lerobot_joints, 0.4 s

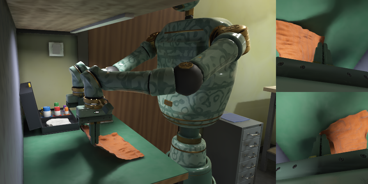R joints 58 12 -53 74 91 -127 2, 531 -98 97, 0 0 -100, -100 5 0, 2. L joints 72 18 -76 71 100 -106 -8, 542 100 97, 1 -1 -100, 100 -5 1, 2. Torso joints 363. Base. Camera 764 761 404, -50 -85 -19, -86 50 3
{"right_j1.pos": 58.4, "right_j2.pos": 12.1, "right_j3.pos": -52.8, "right_j4.pos": 73.9, "right_j5.pos": 91.3, "right_j6.pos": -126.9, "right_j7.pos": 2.5, "right_grip.pos": 2, "left_j1.pos": 72.1, "left_j2.pos": 17.6, "left_j3.pos": -76.4, "left_j4.pos": 71.3, "left_j5.pos": 100.4, "left_j6.pos": -106.2, "left_j7.pos": -8.1, "left_grip.pos": 2, "t1.pos": 362.6, "forward.pos": 0.0, "left.pos": 0.0, "turn_left.pos": 0.0}

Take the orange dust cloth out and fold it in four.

{"right_j1.pos": 56.1, "right_j2.pos": 13.5, "right_j3.pos": -52.1, "right_j4.pos": 79.7, "right_j5.pos": 91.5, "right_j6.pos": -129.4, "right_j7.pos": 6.0, "right_grip.pos": 3, "left_j1.pos": 71.8, "left_j2.pos": 20.0, "left_j3.pos": -77.3, "left_j4.pos": 77.5, "left_j5.pos": 100.0, "left_j6.pos": -106.6, "left_j7.pos": -3.4, "left_grip.pos": 0, "t1.pos": 362.8, "forward.pos": 0.0, "left.pos": 0.0, "turn_left.pos": 0.0}
